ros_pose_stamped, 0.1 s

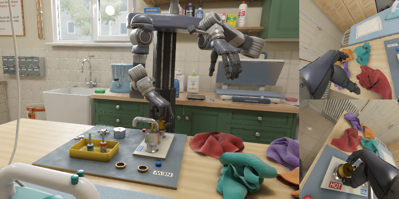R 402 -193 89, 0 -1 -100, 67 75 -1, 49, tips 15 15 124, 24 79 125, 6 79 126, -10 40 64, -22 39 56. L 546 -16 309, 0 0 -100, -100 0 0, 96, tips 15 12 123, 21 -106 124, 4 -106 125, -13 -107 122, -28 -104 102. Base. Camera 1223 -492 352, -94 28 -18, 28 96 3
right_pose: {position: {x: 0.4020, y: -0.1932, z: 0.0891}, orientation: {x: 0.357, y: 0.934, z: -0.004, w: 0.004}}
right_gripper: {position: 0.0492}
right_thumb: {thumb_x: 0.0148, thumb_y: 0.0146, thumb_z: 0.1242}
right_index: {index_x: 0.0243, index_y: 0.0786, index_z: 0.1252}
right_middle: {middle_x: 0.0064, middle_y: 0.0789, middle_z: 0.1256}
right_ring: {ring_x: -0.0097, ring_y: 0.0401, ring_z: 0.0638}
right_little: {little_x: -0.0217, little_y: 0.0395, little_z: 0.0562}
left_pose: {position: {x: 0.5462, y: -0.0161, z: 0.3093}, orientation: {x: 0.707, y: -0.707, z: -0.001, w: 0.000}}
left_gripper: {position: 0.0960}
left_thumb: {thumb_x: 0.0150, thumb_y: 0.0120, thumb_z: 0.1231}
left_index: {index_x: 0.0211, index_y: -0.1056, index_z: 0.1242}
left_middle: {middle_x: 0.0040, middle_y: -0.1062, middle_z: 0.1253}
left_ring: {ring_x: -0.0126, ring_y: -0.1069, ring_z: 0.1215}
left_little: {little_x: -0.0282, little_y: -0.1044, little_z: 0.1022}
base: {forward: 0.0000, left: 0.0000, turn_left: 0.000}

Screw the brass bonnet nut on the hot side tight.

right_pose: {position: {x: 0.3995, y: -0.1935, z: 0.0866}, orientation: {x: 0.159, y: 0.987, z: -0.002, w: 0.000}}
right_gripper: {position: 0.0493}
right_thumb: {thumb_x: 0.0153, thumb_y: 0.0149, thumb_z: 0.1242}
right_index: {index_x: 0.0233, index_y: 0.0786, index_z: 0.1252}
right_ring: {ring_x: -0.0097, ring_y: 0.0402, ring_z: 0.0655}
right_little: {little_x: -0.0216, little_y: 0.0396, little_z: 0.0575}
left_pose: {position: {x: 0.5461, y: -0.0159, z: 0.3095}, orientation: {x: 0.707, y: -0.707, z: -0.002, w: 0.000}}
base: {forward: 0.0001, left: 0.0000, turn_left: 0.000}
